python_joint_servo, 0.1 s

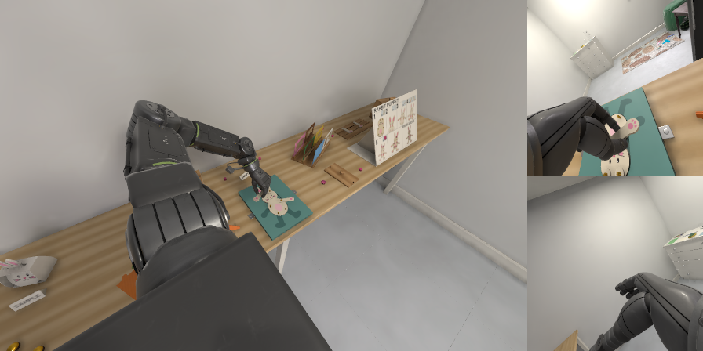R joints 53 72 -23 128 41 -62 129, 541 -279 547, 75 63 -21, 65 -76 5, 81, tips 13 -10 103, 18 89 104, 3 90 105, -11 90 102, -24 88 86. L joints -11 91 -27 90 -41 51 81, 339 451 88, -6 -2 -100, -37 93 0, 4, tips 14 -27 104, 14 -51 105, 6 -38 53, -8 -36 47, -18 -35 43. Torso joints 758. Base. Head 56 46. Camera 97 67 669, 39 58 -72, 83 -56 0
right.servo_j([0.918, 1.258, -0.405, 2.241, 0.717, -1.075, 2.253])
right.gripper.move(0.081)
right.move_thumb(0.013, -0.010, 0.103)
right.move_index(0.018, 0.089, 0.104)
right.move_middle(0.003, 0.090, 0.105)
right.move_ring(-0.011, 0.090, 0.102)
right.move_little(-0.024, 0.088, 0.086)
left.servo_j([-0.189, 1.584, -0.476, 1.567, -0.713, 0.892, 1.416])
left.gripper.move(0.004)
left.move_thumb(0.014, -0.027, 0.104)
left.move_index(0.014, -0.051, 0.105)
left.move_middle(0.006, -0.038, 0.053)
left.move_ring(-0.008, -0.036, 0.047)
left.move_little(-0.018, -0.035, 0.043)
torso.move(0.758)
base.move(0.000, 0.000, 0.000)
head.move(0.978, 0.804)

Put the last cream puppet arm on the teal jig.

right.servo_j([0.917, 1.259, -0.405, 2.241, 0.717, -1.073, 2.253])
left.servo_j([-0.142, 1.467, -0.459, 1.619, -0.916, 0.872, 1.557])
left.gripper.move(0.000)
left.move_thumb(0.015, -0.043, 0.099)
left.move_index(0.016, -0.035, 0.099)
left.move_little(-0.017, -0.034, 0.043)
head.move(0.976, 0.804)
